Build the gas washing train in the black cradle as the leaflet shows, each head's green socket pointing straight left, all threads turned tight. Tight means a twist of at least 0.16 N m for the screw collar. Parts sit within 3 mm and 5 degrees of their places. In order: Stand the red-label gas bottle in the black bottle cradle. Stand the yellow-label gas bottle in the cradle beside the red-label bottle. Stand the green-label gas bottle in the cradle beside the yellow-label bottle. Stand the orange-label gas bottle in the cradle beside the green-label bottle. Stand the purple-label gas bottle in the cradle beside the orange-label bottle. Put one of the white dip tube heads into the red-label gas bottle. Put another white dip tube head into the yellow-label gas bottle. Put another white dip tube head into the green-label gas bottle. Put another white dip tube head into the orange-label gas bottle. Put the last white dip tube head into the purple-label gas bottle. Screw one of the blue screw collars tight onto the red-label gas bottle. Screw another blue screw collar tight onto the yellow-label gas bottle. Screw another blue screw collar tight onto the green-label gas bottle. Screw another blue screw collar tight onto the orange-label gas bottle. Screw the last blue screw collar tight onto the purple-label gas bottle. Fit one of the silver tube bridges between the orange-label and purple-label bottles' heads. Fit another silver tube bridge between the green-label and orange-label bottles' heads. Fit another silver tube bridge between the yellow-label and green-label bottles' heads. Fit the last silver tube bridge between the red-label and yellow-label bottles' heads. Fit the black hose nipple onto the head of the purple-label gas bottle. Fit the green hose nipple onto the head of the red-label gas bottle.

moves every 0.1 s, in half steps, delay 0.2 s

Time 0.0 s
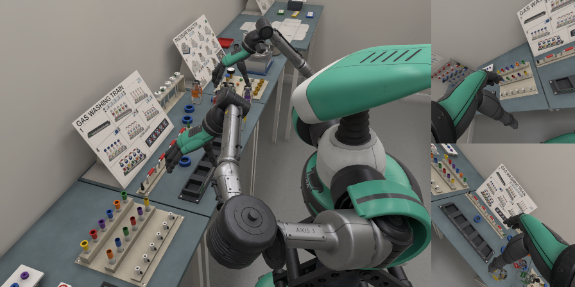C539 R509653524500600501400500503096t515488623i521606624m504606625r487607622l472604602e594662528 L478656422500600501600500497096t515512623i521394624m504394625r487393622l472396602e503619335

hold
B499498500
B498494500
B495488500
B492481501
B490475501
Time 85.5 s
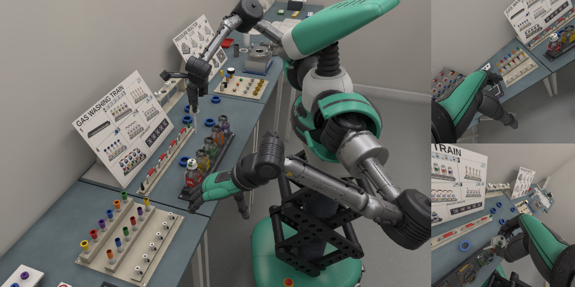C539 R477666503500600501495499600023t515524624i524563626m506562625r490543556l478542551e522601547 L496656380500600500593500464096t515512623i521394624m504394625r487393622l472396602e592644360

R515524443500526498500e476544452
R507532478500514500500e476542485
R501522498498506500500t499512497m500495498
Rt499509498i499495498m501496499
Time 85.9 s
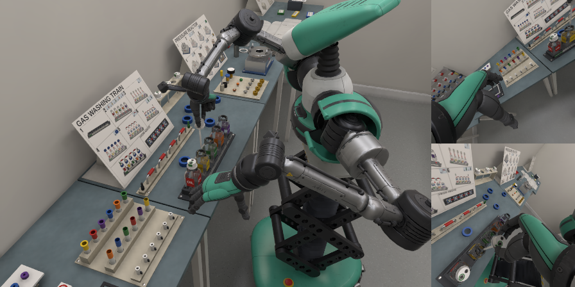C539 R481671489501600501515499599023t515524624i524563626m506562625r490543556l478542551e518608534 L496656380500600500593500464096t515512623i521394624m504394625r487393622l472396602e592644360

R500500502
hold
Rt501509498
hold
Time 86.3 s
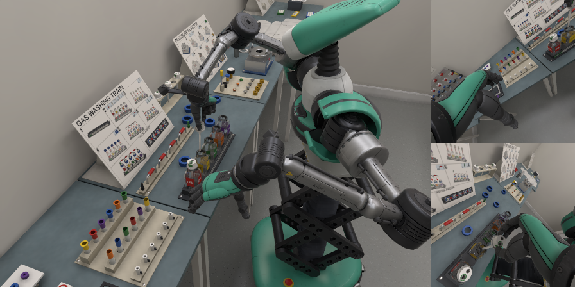C539 R481671489501600500516500599024t514524624i524563625m507563626r490543556l478542551e517609535 L496656380500600500593500464096t515512623i521394624m504394625r487393622l472396602e592644360

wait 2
R499512502501502496500e490520500
R497528503500506492500
R498550500500514492500
R499562494499522496500t502510498m499495498e482548492
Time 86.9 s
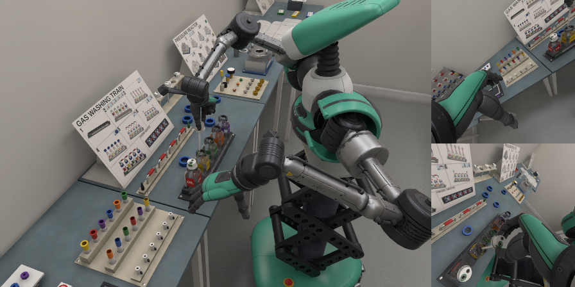C539 R481673490502600500516499599024t514524624i524563625m507563626r490543556l478542551e516612535 L496656380500600500593500464096t515512623i521394624m504394625r487393622l472396602e592644360

R501574489500526500500e487540481
R500576490500526500500e502512465
R499562494500518502500e509492463
R498544499500510502500t502512498i499494499m500495498e506496476
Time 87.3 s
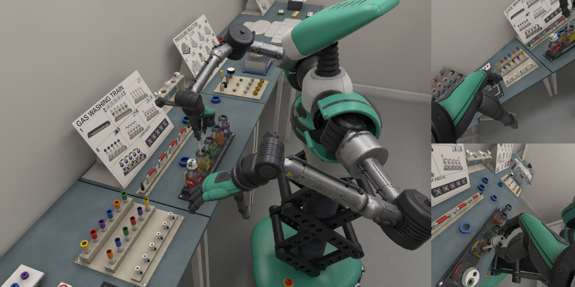C539 R481686488505600499531499595024t515524624i524563625m506562626r490543556l478542551e514619531 L496656381500600500593500464096t515512623i521394624m504394625r487393622l472396602e592645360

R500532500t502514497i499493498m500494497e503502487
R502528501t501511498i499494499m500495498
R500516502t500503499i500498499m500498499
Rt499499500i500500499m500501501
